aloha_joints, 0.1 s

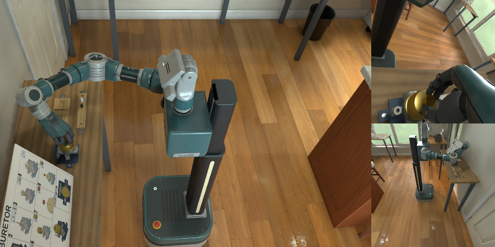R joints 89 22 -74 73 124 -103 -83, 505 10 981, -1 3 -100, -80 59 2, 17, tips 16 30 124, 24 63 125, 6 62 125, -10 40 66, -21 39 59. Torso joints 590. Base. Camera 217 815 2193, -13 -58 -81, -99 9 9
[1.562, 0.376, -1.284, 1.276, 2.163, -1.792, -1.453, 0.18, 0.016, 0.030, 0.124, 0.024, 0.063, 0.125, 0.006, 0.062, 0.125, -0.010, 0.040, 0.066, -0.021, 0.039, 0.059, 0.590, 0.000, 0.000, 0.000]

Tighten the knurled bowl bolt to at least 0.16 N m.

[1.563, 0.446, -1.291, 1.369, 2.146, -1.659, -1.257, 0.00, 0.015, 0.043, 0.120, 0.023, 0.056, 0.123, 0.006, 0.059, 0.123, -0.010, 0.040, 0.063, -0.020, 0.039, 0.056, 0.591, 0.000, 0.000, 0.000]
